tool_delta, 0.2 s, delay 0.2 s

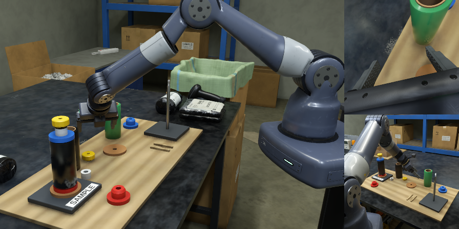R -235 424 1062, -21 76 62, 94 -1 33, 96. Base. Camera 509, 1 33 94, 100 -3 0

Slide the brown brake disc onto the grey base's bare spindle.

R475533461483500520500 B500500500
